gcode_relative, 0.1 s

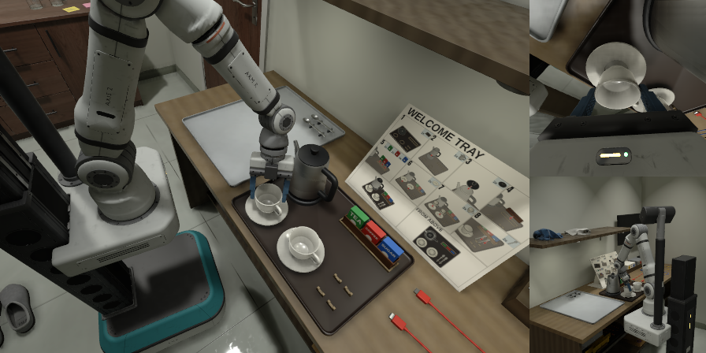R 421 -155 81, -16 -30 -94, 88 -48 0, 77. Base. Camera 200 -547 682, 30 58 -76, 91 -40 6

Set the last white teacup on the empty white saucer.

G91 G1 X-0.1 Y0.0 Z-2.9 A0.0 B0.0 C0.0 S62.0
